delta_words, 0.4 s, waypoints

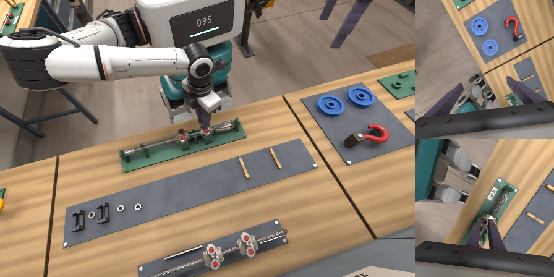R -40 556 374, -1 100 1, 62 1 -78, 19. L 345 346 551, 0 100 0, -6 0 -100, 128. Base. Camera 646, -4 87 48, 100 5 0

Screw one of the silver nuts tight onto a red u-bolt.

R near 1 cw 51 close 6 L right 0 cw 1 B500500500
